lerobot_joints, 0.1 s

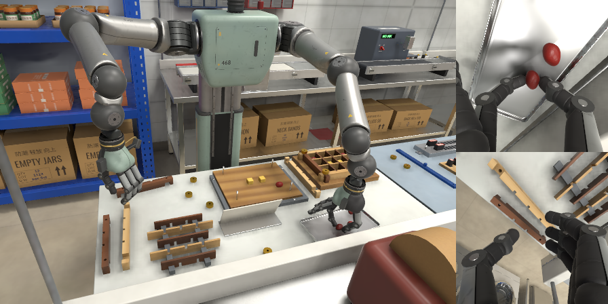R joints 118 61 -133 90 -71 13 66, 519 -476 173, 0 0 -100, 64 76 0, 36, tips 0 -27 145, 23 26 147, 0 26 147, -23 26 147. L joints 85 7 -128 41 -59 27 -18, 672 176 25, -3 -2 -100, 87 49 -4, 16, tips 0 18 145, 23 -96 135, 0 -15 146, -23 -97 134. Torso joints 783. Base. Camera 1255 -424 713, -82 29 -50, 31 95 4
{"right_j1.pos": 117.8, "right_j2.pos": 61.5, "right_j3.pos": -133.5, "right_j4.pos": 90.1, "right_j5.pos": -71.1, "right_j6.pos": 12.8, "right_j7.pos": 65.9, "right_grip.pos": 28, "right_thumb_x.pos": 0.0, "right_thumb_y.pos": -27.3, "right_thumb_z.pos": 144.5, "right_index_x.pos": 23.0, "right_index_y.pos": 26.3, "right_index_z.pos": 146.5, "right_middle_x.pos": 0.0, "right_middle_y.pos": 26.3, "right_middle_z.pos": 146.5, "right_ring_x.pos": -23.0, "right_ring_y.pos": 26.3, "right_ring_z.pos": 146.5, "left_j1.pos": 85.4, "left_j2.pos": 7.3, "left_j3.pos": -128.3, "left_j4.pos": 41.2, "left_j5.pos": -58.8, "left_j6.pos": 26.7, "left_j7.pos": -18.2, "left_grip.pos": 12, "left_thumb_x.pos": 0.0, "left_thumb_y.pos": 18.1, "left_thumb_z.pos": 144.7, "left_index_x.pos": 23.0, "left_index_y.pos": -96.0, "left_index_z.pos": 134.6, "left_middle_x.pos": 0.0, "left_middle_y.pos": -15.3, "left_middle_z.pos": 146.4, "left_ring_x.pos": -23.0, "left_ring_y.pos": -96.6, "left_ring_z.pos": 134.3, "t1.pos": 782.8, "forward.pos": 0.0, "left.pos": 0.0, "turn_left.pos": 0.0}

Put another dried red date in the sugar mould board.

{"right_j1.pos": 117.8, "right_j2.pos": 61.5, "right_j3.pos": -133.5, "right_j4.pos": 90.1, "right_j5.pos": -71.1, "right_j6.pos": 12.8, "right_j7.pos": 65.9, "right_grip.pos": 28, "right_thumb_x.pos": 0.0, "right_thumb_y.pos": -27.5, "right_thumb_z.pos": 144.5, "right_index_x.pos": 23.0, "right_index_y.pos": 26.0, "right_index_z.pos": 146.5, "right_middle_x.pos": 0.0, "right_middle_y.pos": 26.0, "right_middle_z.pos": 146.5, "right_ring_x.pos": -23.0, "right_ring_y.pos": 26.0, "right_ring_z.pos": 146.5, "left_j1.pos": 85.4, "left_j2.pos": 7.3, "left_j3.pos": -128.2, "left_j4.pos": 41.2, "left_j5.pos": -58.8, "left_j6.pos": 26.7, "left_j7.pos": -18.2, "left_grip.pos": 1, "left_thumb_x.pos": 0.0, "left_thumb_y.pos": 14.5, "left_thumb_z.pos": 143.6, "left_index_x.pos": 23.0, "left_index_y.pos": -90.8, "left_index_z.pos": 138.5, "left_middle_x.pos": 0.0, "left_middle_y.pos": -9.7, "left_middle_z.pos": 144.3, "left_ring_x.pos": -23.0, "left_ring_y.pos": -91.7, "left_ring_z.pos": 138.3, "t1.pos": 782.8, "forward.pos": 0.0, "left.pos": 0.0, "turn_left.pos": 0.0}
